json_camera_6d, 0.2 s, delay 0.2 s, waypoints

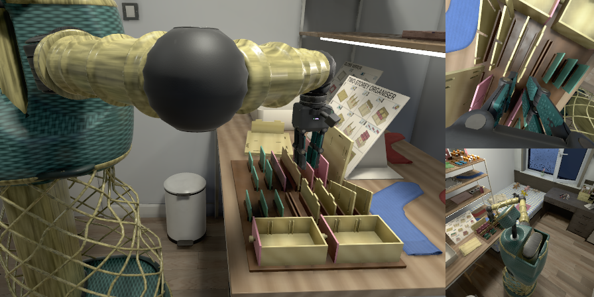R 220 28 834, 0 93 36, -98 6 -18, 22. Base. Camera 460, 1 -93 -37
{"arm": {"position": [0.220, 0.028, 0.834], "rotation": [0.187, 0.359, -0.914, -0.982, 0.065, -0.176], "gripper": 0.022}, "base": [0.000, 0.000, 0.000]}

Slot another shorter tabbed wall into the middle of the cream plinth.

{"arm": {"position": [0.224, 0.064, 0.784], "rotation": [0.075, 0.364, -0.928, -0.997, 0.023, -0.071], "gripper": 0.022}, "base": [0.000, 0.000, 0.000]}
